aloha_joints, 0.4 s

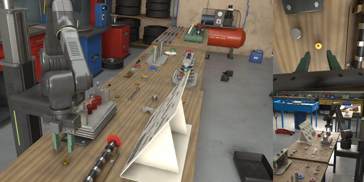R joints 47 47 75 0 58 42, 393 -455 892, 0 1 -100, 100 1 0, 42. Torso joints 445. Base. Camera 797 -1052 1400, -25 88 -40, 96 29 5
[0.823, 0.827, 1.312, 0.003, 1.006, 0.738, 0.38, 0.445, 0.000, 0.000, 0.000]

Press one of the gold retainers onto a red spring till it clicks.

[0.823, 0.847, 1.322, 0.001, 0.971, 0.739, 0.38, 0.445, 0.000, 0.000, 0.000]
